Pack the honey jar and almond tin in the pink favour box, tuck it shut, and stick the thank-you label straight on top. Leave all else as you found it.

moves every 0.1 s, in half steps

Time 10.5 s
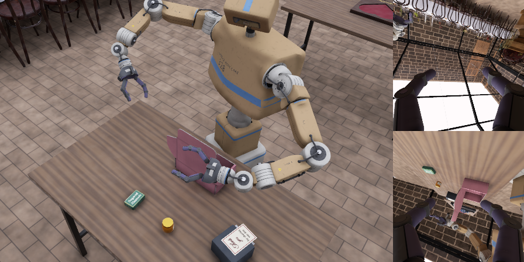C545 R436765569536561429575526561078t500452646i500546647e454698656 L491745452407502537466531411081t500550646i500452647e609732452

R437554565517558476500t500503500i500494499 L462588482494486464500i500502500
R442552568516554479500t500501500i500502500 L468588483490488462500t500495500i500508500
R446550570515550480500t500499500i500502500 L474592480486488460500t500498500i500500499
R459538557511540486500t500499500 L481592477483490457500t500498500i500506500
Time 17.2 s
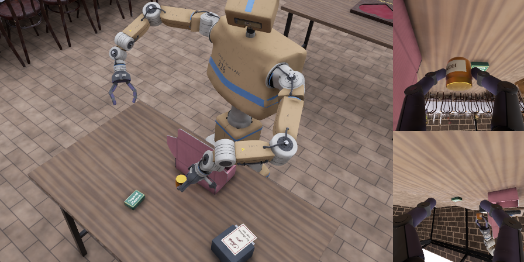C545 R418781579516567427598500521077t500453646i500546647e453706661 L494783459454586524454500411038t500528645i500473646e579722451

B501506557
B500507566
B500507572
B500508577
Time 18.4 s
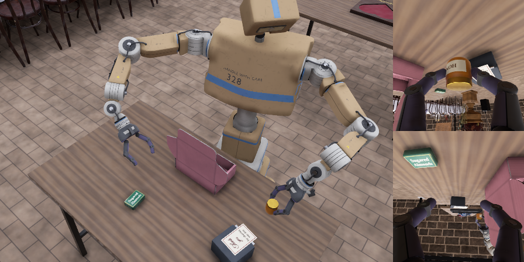C545 R453781489555567450568499573077t500453646i500546647e433706577 L584784434449586494513501401038t500528645i500473646e656722475

L500496503499500498500 B500503528
B501502515
L500496503
hold
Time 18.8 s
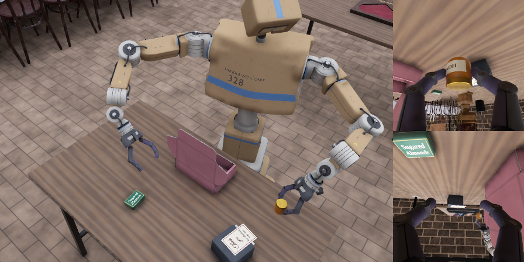C545 R457781484557567452565500576077t500453646i500546647e434706569 L590783434449586491517500402038t500528645i500473646e662722479

hold
hold
hold
hold
L485498517500506500500
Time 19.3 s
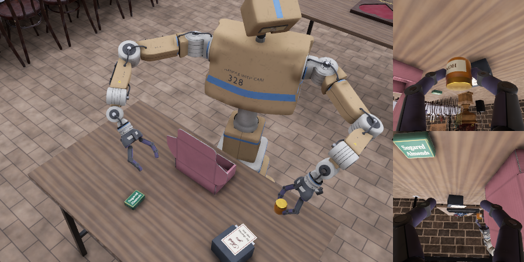C545 R457781484557567452565500576077t500453646i500546647e434706569 L590783434450586491517500402038t500528645i500473646e662722479

L468502534500512500500
L449504552500520500500
L437506565500526500500
L427508575500530500500
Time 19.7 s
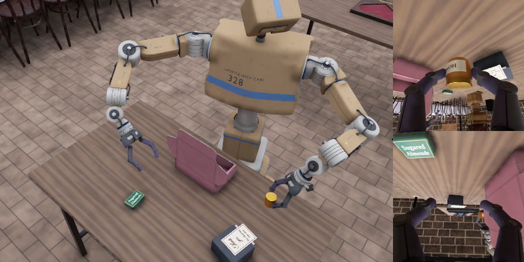C545 R457781484557567452565500576077t500453646i500546647e434706570 L580785444449586498504500400038t500528645i500473646e658724478

L422508579500532500500
L422506579501532502500
L420506579501532502500
L423508576501530502500
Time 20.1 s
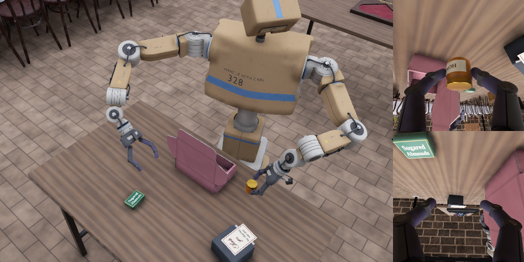C545 R456781484557567452565500576077t500453646i500546647e434706569 L563787461450586510481500402038t500528645i500473646e646726476

L424508578500530500500
L424506578498530501500
L422506579498532501500
L426508576501530502500
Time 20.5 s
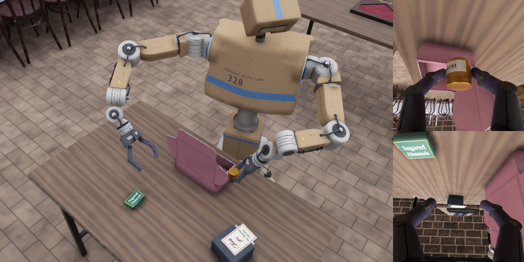C545 R456781484557567452565500576077t500453646i500546647e434706570 L546789477453586520460500408038t500528645i500473646e630728476

L424508578501532502500
L427510572500530500500
L434516567500526500500
L452536549498520501500
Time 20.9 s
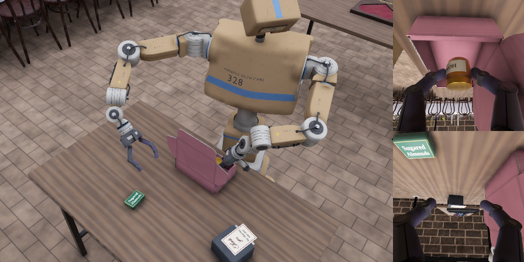C545 R456781484557567452565500576077t500453646i500546647e434706570 L530793492459586531441501419038t500528645i500473646e611728480

L474554529500512503500
L493562514
L501560504
L504546502
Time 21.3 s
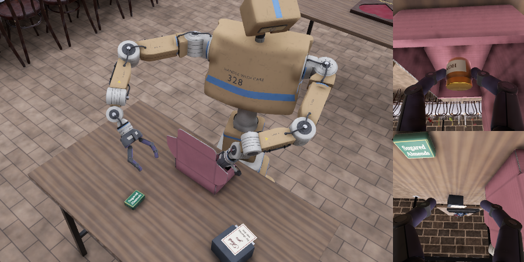C545 R456781484557567452565500576077t500453646i500546647e434706569 L526804496460586533436500423038t500528645i500473646e606733485

L504534502t500488497i500519494
L501526502t500496499i500507498
L504522502t500501500i500499500
L504510502t500503500i500497500
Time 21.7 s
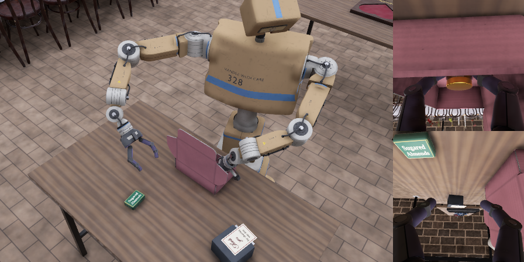C545 R456781484557567452565500576077t500453646i500546647e434706569 L526812496460585533436500423041t500530646i500472646e605736487

L504502502t500505500i500495500
Lt500509500i500490500
Lt500506500i500492500
Li500495500
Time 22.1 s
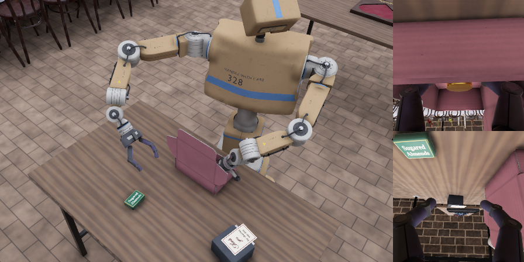C545 R456781484557567452565500576077t500453646i500546647e434706569 L526813496460585533437500423054t500537646i500466646e605736487

hold
L504496502
hold
hold
L504496502
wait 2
R502502499501510494500 L504476502
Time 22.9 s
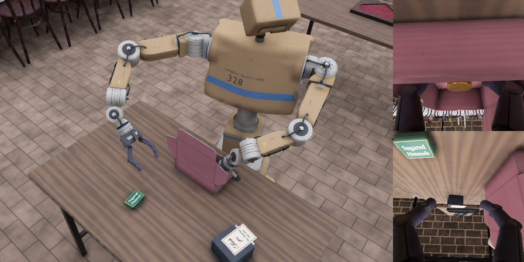C545 R456781484557567452565500576077t500453646i500546647e434706569 L527813496460586533437500423058t500538646i500463646e605736487

R498508494500522487500 L504454502
R495514491499534480500 L507434499
R493518488498542476500 L513424494
R492522484500550472500 L531416485499506498500t500495500i500507500
